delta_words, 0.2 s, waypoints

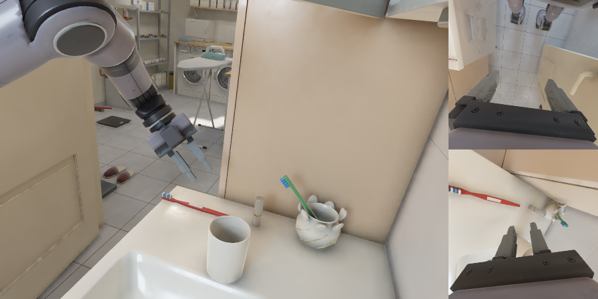R -24 307 561, 65 74 -15, 75 -60 29, 30. L -521 88 640, 0 100 0, -94 0 34, 94. Camera 427, 4 41 91, 100 -10 0

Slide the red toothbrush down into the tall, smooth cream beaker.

R left 18 down 18 away 16 tipnear 12 ccw 15 tipleft 7 L right 0
